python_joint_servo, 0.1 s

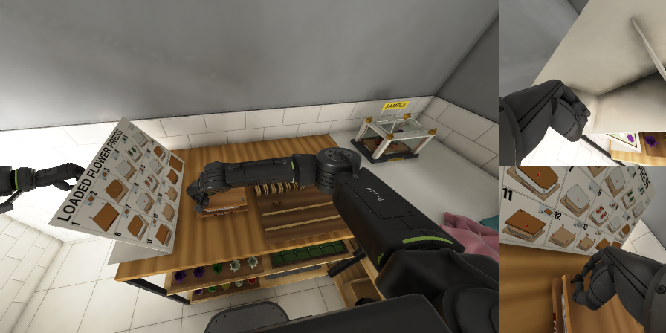R joints 75 15 -94 98 50 -55 43, 476 106 889, 0 0 -100, 64 77 0, 5, tips 15 25 91, 15 50 92, 6 37 56, -8 35 50, -18 34 45. L joints 73 69 -82 57 151 -70 -91, 548 433 968, 20 -34 -92, -46 80 -39, 0, tips 17 -37 68, 15 -40 104, 5 -37 63, -9 -34 56, -19 -33 51. Torso joints 725. Base. Head -10 46. Camera 134 -11 1397, 69 -12 -72, -17 -99 0
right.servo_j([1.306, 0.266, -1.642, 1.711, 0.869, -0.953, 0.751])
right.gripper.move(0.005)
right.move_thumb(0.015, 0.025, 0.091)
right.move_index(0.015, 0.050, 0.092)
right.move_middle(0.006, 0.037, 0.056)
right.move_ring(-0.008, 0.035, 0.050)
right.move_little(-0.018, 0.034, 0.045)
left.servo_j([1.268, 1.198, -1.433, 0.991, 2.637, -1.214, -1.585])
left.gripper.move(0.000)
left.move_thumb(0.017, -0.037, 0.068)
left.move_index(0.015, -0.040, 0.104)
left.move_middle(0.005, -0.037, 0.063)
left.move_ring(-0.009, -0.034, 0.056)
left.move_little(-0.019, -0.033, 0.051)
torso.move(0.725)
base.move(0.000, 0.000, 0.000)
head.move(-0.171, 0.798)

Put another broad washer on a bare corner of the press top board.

right.servo_j([1.299, 0.265, -1.645, 1.706, 0.861, -0.947, 0.752])
right.gripper.move(0.000)
right.move_thumb(0.015, 0.029, 0.089)
right.move_index(0.016, 0.047, 0.090)
right.move_ring(-0.008, 0.034, 0.051)
left.gripper.move(0.001)
left.move_index(0.015, -0.040, 0.105)
